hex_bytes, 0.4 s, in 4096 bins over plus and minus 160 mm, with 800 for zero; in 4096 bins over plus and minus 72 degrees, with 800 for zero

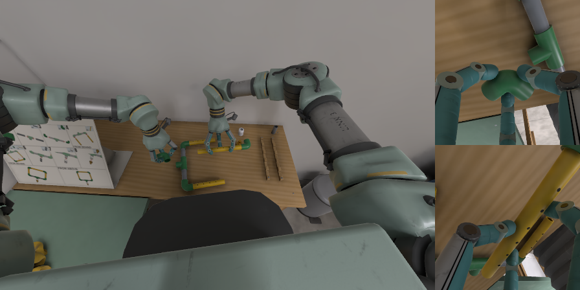R 12 528 391, 8 94 -33, 10 -33 -94, 56, tips 0 3 140, 42 31 147, -42 33 146. L -226 521 341, 0 100 0, 98 0 17, 27, tips 0 21 145, 18 -11 145, -20 -11 146. Base. Head -7 53. Camera 602, 0 80 60, 100 0 0

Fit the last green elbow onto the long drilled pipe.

800800800800800800B528008008008008008008008008007FA8737E57FE7FF62FE98800800800800800800800800800800800800800800
